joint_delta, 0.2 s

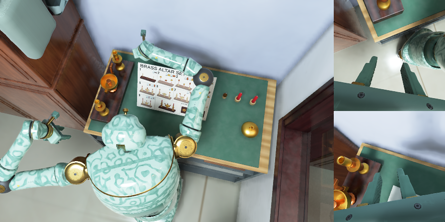R joints 133 34 -99 91 -122 87 29, 683 -158 282, 57 5 -82, 9 -100 0, 31. L joints 135 90 -73 140 -95 123 -45, 331 298 268, 14 -27 -95, -88 -48 0, 47. Torso joints 158. Base. Camera -107 -131 1444, 34 -6 -94, -23 -97 -2

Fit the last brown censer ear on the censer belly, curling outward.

R488602515531551458362500 L500499500500499501501500 B500500500
